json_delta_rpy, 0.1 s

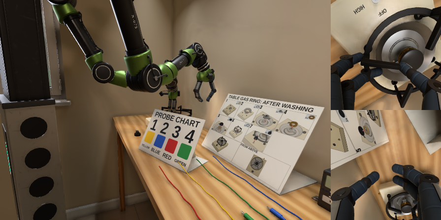R 590 -219 239, 0 0 -100, -82 57 1, 22, tips 0 -20 145, 12 19 147, -12 19 147. L 624 24 132, 17 10 -98, 84 51 20, 43, tips 0 31 145, 12 -46 146, -12 -12 142. Base. Camera -200 -732 359, 69 70 -19, 71 -70 1

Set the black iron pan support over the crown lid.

{"left": {"position": {"x": 0.7, "y": 0.7, "z": -2.2}, "rotation": {"roll": -0.1, "pitch": 0.2, "yaw": 0.0}, "grip": 0.22}}
